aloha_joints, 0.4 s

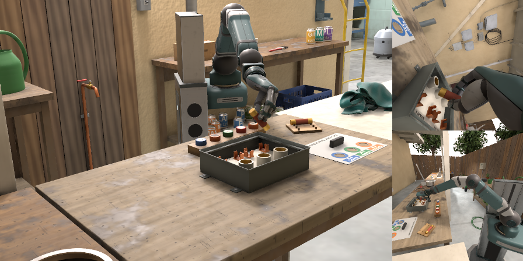R joints 93 44 70 0 -34, 9 -800 129, -36 -50 -78, 39 -84 36, 16, tips 15 30 125, 21 60 125, 4 62 126. Torso joints 491. Base. Camera -332 -2075 511, 11 95 -30, 99 -13 -3
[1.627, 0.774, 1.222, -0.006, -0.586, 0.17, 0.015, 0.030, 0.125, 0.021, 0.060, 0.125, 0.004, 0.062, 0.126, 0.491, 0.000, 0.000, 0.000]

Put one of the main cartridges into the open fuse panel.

[1.630, 0.805, 1.220, -0.040, -0.606, 0.02, 0.015, 0.039, 0.123, 0.020, 0.056, 0.124, 0.004, 0.058, 0.125, 0.491, 0.000, 0.000, 0.000]
